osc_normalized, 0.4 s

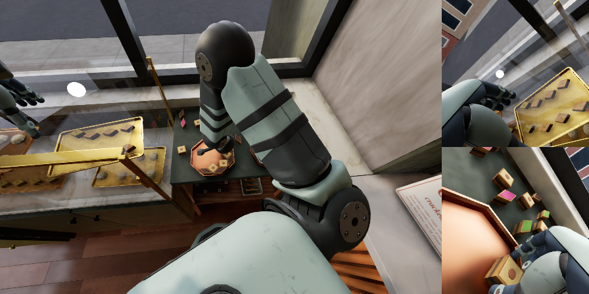R 439 -221 19, -2 -5 -100, 90 -44 1, 25, tips 12 13 105, 12 65 106, 6 37 62, -8 34 55. L 471 167 393, 0 0 -100, -100 0 0, 81, tips 13 10 103, 18 -89 104, 3 -89 105, -11 -90 102. Base. Head -30 58. Camera 114 -34 616, 46 -26 -85, -50 -87 0

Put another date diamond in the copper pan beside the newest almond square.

[0.013, -0.071, 0.172, -0.001, 0.002, 0.042, 0.52, 0.005, 0.041, -0.006, 0.006, -0.037, -0.006, 0.000, 0.000, 0.000, 0.000, 0.000, -0.007, -0.001, 0.002, 0.000, 0.000, 0.000, 0.000, -1.00, 0.000, 0.000, 0.000, 0.000, 0.000, 0.000, 0.000, 0.000, 0.000, 0.000, 0.000, 0.000, 0.000, 0.000, 0.000, 0.000, 0.000]
